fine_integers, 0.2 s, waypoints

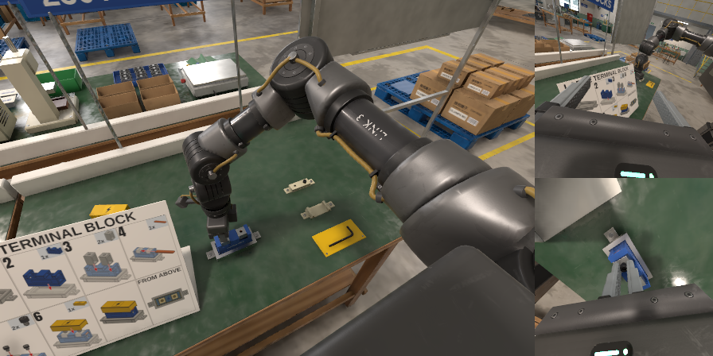R 507 -111 898, 0 0 -100, 92 -38 0, 12. L 408 409 1172, 43 -90 -10, -90 -44 4, 110. Head -29 46. Camera 121 -38 1508, 61 -33 -72, -48 -88 0
50726,-11088,89821,-26096,-17471,46,1213,40759,40932,117201,16293,-9781,14385,11000,-4996,7995

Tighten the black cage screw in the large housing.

50793,-11179,89800,-31101,-4254,46,0,40795,40953,117231,16239,-9840,14331,11000,-4975,7983
